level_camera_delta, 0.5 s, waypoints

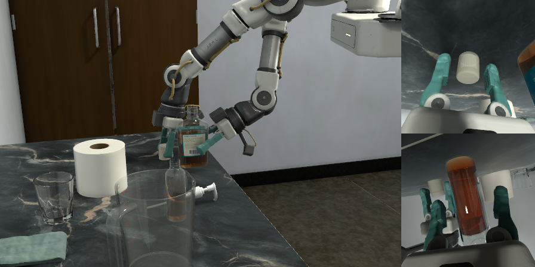R -12 360 1144, -84 50 -19, 22 0 -98, 72. L -98 392 1203, -20 98 -7, 33 0 -95, 50. Camera 417, 0 28 96, 100 2 0

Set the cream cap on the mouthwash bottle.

R500500500500501500463 L500500500500500500468
